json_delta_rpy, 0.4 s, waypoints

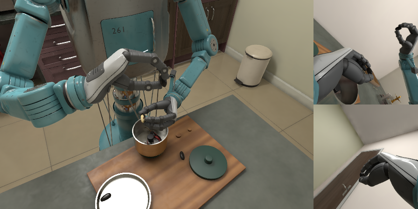R 529 -97 379, 31 87 -39, 7 39 92, 12, tips 15 34 125, 24 61 125, 6 61 125. L 443 -89 173, 0 -98 21, -100 0 0, 21, tips 15 -27 124, 24 -63 126, 6 -64 126. Base. Camera 818 -258 633, -62 34 -70, 47 88 0

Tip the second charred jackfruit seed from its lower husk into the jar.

{"right": {"position": {"x": 0.0, "y": -0.1, "z": -0.1}, "grip": 0.00, "thumb": {"thumb_x": 0.4, "thumb_y": 4.8, "thumb_z": -1.2}, "index": {"index_x": -0.5, "index_y": -1.3, "index_z": 0.1}, "middle": {"middle_x": 0.5, "middle_y": -3.5, "middle_z": -1.5}}, "left": {"position": {"x": -0.7, "y": -1.4, "z": -32.2}, "rotation": {"roll": 15.8, "pitch": 0.1, "yaw": -0.3}, "grip": 0.06, "thumb": {"thumb_x": 0.0, "thumb_y": -4.2, "thumb_z": 0.0}, "index": {"index_x": -1.0, "index_y": 2.9, "index_z": -1.2}, "middle": {"middle_x": 0.0, "middle_y": 2.2, "middle_z": -0.9}}}
